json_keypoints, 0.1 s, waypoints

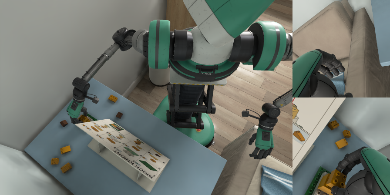R 236 -607 816, 0 1 -100, 86 -51 0, 26, tips 15 25 124, 23 66 126, 6 66 125, -10 43 56, -22 42 51. L 352 269 814, 16 -3 -99, -98 9 -17, 46, tips 15 -17 124, 21 -77 125, 4 -78 125, -12 -78 122, -27 -80 109. Base. Camera 591 -195 1782, -46 -7 -89, -7 100 -4
{"right": {"points": [236.3, -608.5, 936.4, 216.7, -595.7, 816.5, 255.9, -619.0, 816.3], "thumb": [14.9, 25.4, 124.3], "index": [23.4, 65.9, 125.6], "middle": [6.0, 66.2, 125.0], "ring": [-10.1, 42.7, 56.0], "little": [-21.8, 41.5, 50.6]}, "left": {"points": [332.7, 272.2, 932.4, 320.3, 271.4, 808.7, 384.7, 265.8, 819.6], "thumb": [14.9, -16.8, 124.2], "index": [20.9, -77.2, 125.4], "middle": [4.1, -77.5, 124.9], "ring": [-12.4, -78.2, 121.7], "little": [-27.5, -79.7, 109.3]}, "base": [0.0, 0.0, 0.000]}

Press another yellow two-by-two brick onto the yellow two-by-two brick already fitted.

{"right": {"points": [236.3, -608.8, 924.8, 222.6, -599.2, 804.9, 250.0, -615.4, 804.7], "thumb": [17.9, 53.7, 114.3], "index": [21.5, 49.7, 120.5], "middle": [5.2, 52.2, 119.9], "ring": [-10.6, 42.2, 56.5], "little": [-21.4, 41.5, 50.6]}, "left": {"points": [332.2, 272.6, 932.2, 319.3, 271.9, 808.5, 384.0, 266.4, 819.2], "thumb": [14.8, -16.5, 124.3], "index": [20.9, -77.7, 125.1], "middle": [4.1, -78.1, 125.2], "ring": [-12.4, -78.3, 121.6], "little": [-27.5, -80.7, 109.4]}, "base": [0.1, 0.2, 0.000]}
